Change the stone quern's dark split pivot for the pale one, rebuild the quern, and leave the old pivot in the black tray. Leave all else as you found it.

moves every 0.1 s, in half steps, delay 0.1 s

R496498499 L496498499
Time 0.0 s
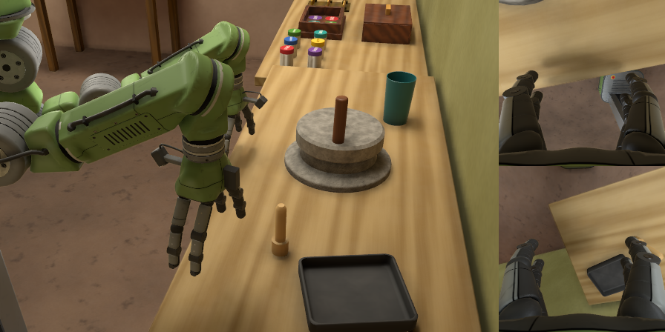C532 R485630413500600500543500590126t518426647i518574647m482574647r482426647e411591417 L489659535500600500457500410126t518574647i518426647m482426647r482574647e418623519

R496494499 L496494499
R496486499e502488498 L498486498e504488501
R494474499e502478498 L498472498e504476501
R494462499e502466498 L496460499e504464501
R494452497e502456498 L496452499e504456501
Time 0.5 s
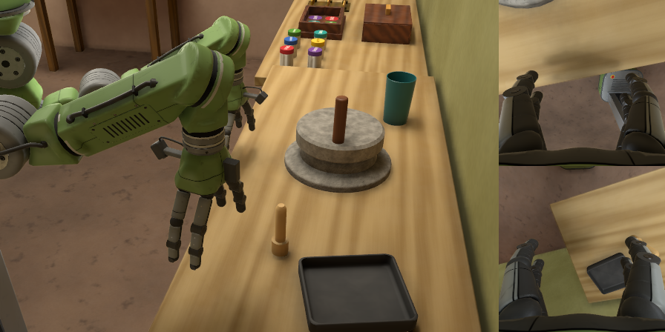C532 R485626413500600500543500590126t518426647i518574647m482574647r482426647e411588417 L489655535500600500457500410126t518574647i518426647m482426647r482574647e418620519

R496446499e504448499 L496446499e504452501
R496450499e504450499 L496448499e504452501
R496456499e502456500 L496454499e504456501
R496458497e502460498 L498458500e504460501
R496458499e502460498 L498458498e504460501
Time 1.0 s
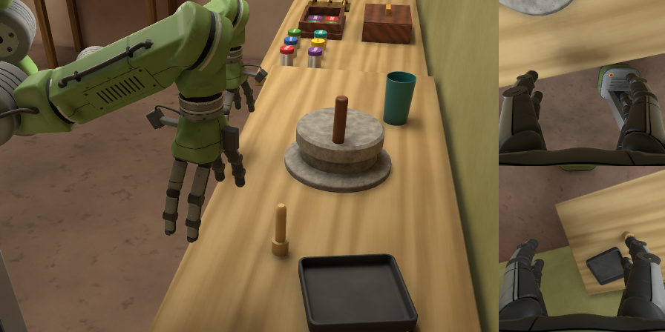C532 R485613413500600500543500590126t518426647i518574647m482574647r482426647e411575417 L489642535500600500457500410126t518574647i518426647m482426647r482574647e418607519

R494456499e502460500 L496456497e502460500
R494456499e502460500 L496456499e502460500
R494458499e502460498 L496458499e504460501
R496458499e502460498 L496458499e504460501
R496458499e504460499 L496458499e504460501
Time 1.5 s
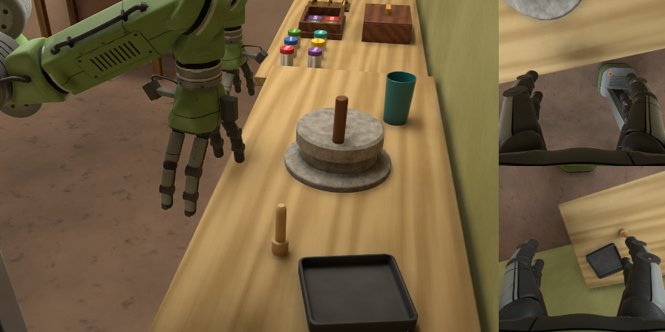C532 R485601413500600500543500590126t518426647i518574647m482574647r482426647e411562417 L489629535500600500457500410126t518574647i518426647m482426647r482574647e418594519

R496458497e502460498 L496458499e504460501
R494460497e502462498 L496458497e504460501
R494460499e502462498 L496458497e504462501
R494464499e502466500 L496464499e504466501
R496474499e502474500 L496474499e502474498
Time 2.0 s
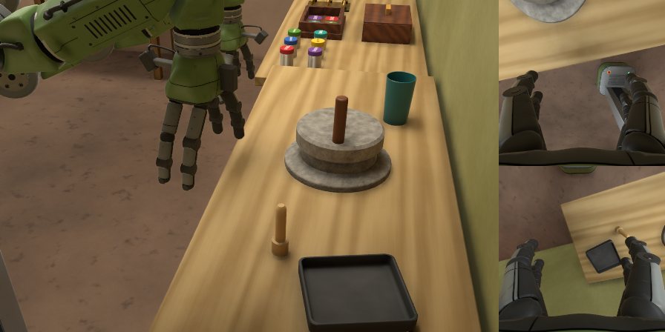C532 R485591413500600500543500590126t518426647i518574647m482574647r482426647e411553417 L489620535500600500457500410126t518574647i518426647m482426647r482574647e418585519

R496488499e502486498 Le502486498
hold
hold
hold
hold
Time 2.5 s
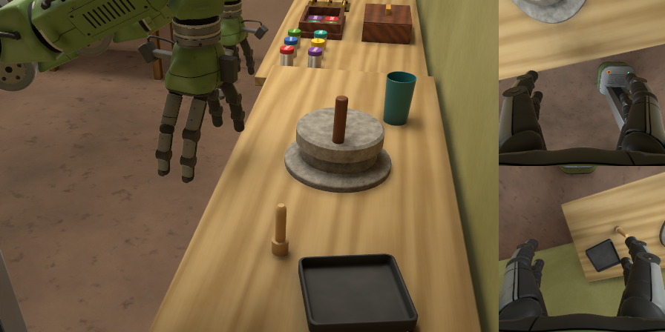C532 R485589413500600500543500590126t518426647i518574647m482574647r482426647e411550417 L489618535500600500457500410126t518574647i518426647m482426647r482574647e417581519

R490502488500490498500t500502500i500499500m500499500r500501500 L506498473500516500500t500498500i500502500m500502500r500498500
R487506480500478498500t500507500i500493500m500493500r500507500e496520487 L515502444500536500500t500493500i500507500m500507500r500493500e511498492
R485512469502468498500t500512500i500488500m500488500r500512500 L520504422498556500500t500488500i500512500m500512500r500488500
R483514465502462498500t500511500i500489500m500489500r500511500 L520504410498572502500t500489500i500511500m500511500r500489500
R482516461503458496500t500505500i500501500m500501500r500499500 L515506405498582502500t500495500i500501500m500501500r500499500
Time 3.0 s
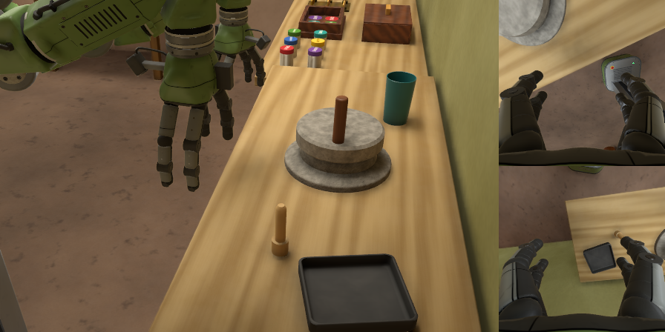C532 R483591408501600501526499597112t518436647i518564647m482564647r482436647e410553414 L493619522499600499431499427113t518564647i518436647m482436647r482564647e419581515

R480516458503456496500t500505502i500490502m500490502r500510502 L507508404496584499500t500495502i500511502m500511502r500489502
R478516460503454496500t500495500i500498500m500498500r500502500 L497506404494586499500t500505500i500502500m500502500r500498500
R478516460503454496500t500500499i500498499m500498499r500502499 L488506407494588499500t500500499i500503499m500503499r500497499
R478518458502454498500t500501498i500501498m500501498r500499498 L482508410494588499500t500499499
R481518456502452498500t500508501i500491501m500491501r500509501 L477508413494586499500t500491501i500511501m500511501r500489501
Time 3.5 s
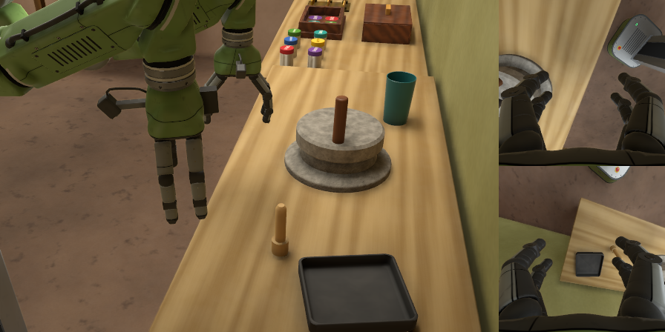C532 R479596398503600504483496599106t518438647i518560647m482560647r482440647e404556409 L493621497498600498400498500104t518562647i518442647m482442647r482558647e422584506

R481518456503452496500t500519501i500472500m500472500r500528500 L473508417494586497500t500480501i500528500m500528500r500472500
R481518456503454496500t500500499i500501500m500501500r500499500 L466510418494586497500t500500499i500498500m500498500r500502500
R480518458501454496500t500495499 L460508421494586497500
R480518458501452496500t500490499 L457508422492586497500
R480518458503452496500 L455508424492588497500
